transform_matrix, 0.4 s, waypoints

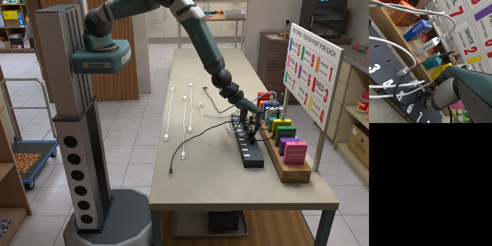R 667 -247 70, 2 -30 -95, 100 -2 3, 5, tips 15 32 125, 16 58 126, 7 45 63. Base. Camera 438 -1291 639, -3 89 -45, 100 2 -1
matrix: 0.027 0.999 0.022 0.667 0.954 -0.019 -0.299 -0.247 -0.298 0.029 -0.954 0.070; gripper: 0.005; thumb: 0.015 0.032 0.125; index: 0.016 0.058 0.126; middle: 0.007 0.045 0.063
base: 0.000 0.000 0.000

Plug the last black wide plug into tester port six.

matrix: 0.027 0.999 0.021 0.668 0.954 -0.020 -0.299 -0.247 -0.298 0.029 -0.954 0.065; gripper: 0.000; thumb: 0.016 0.041 0.122; index: 0.017 0.049 0.123; middle: 0.006 0.045 0.064
